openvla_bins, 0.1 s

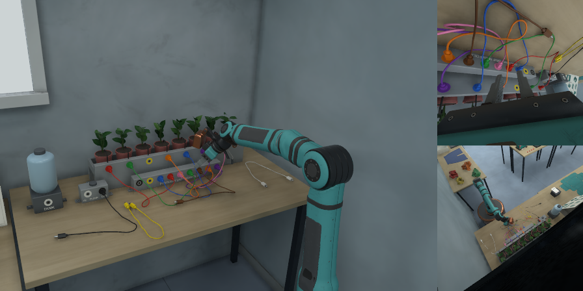R -89 82 1718, -65 60 47, -30 37 -88, 29. Camera 910, 5 -91 -40

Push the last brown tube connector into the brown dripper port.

124 132 112 132 95 114 68
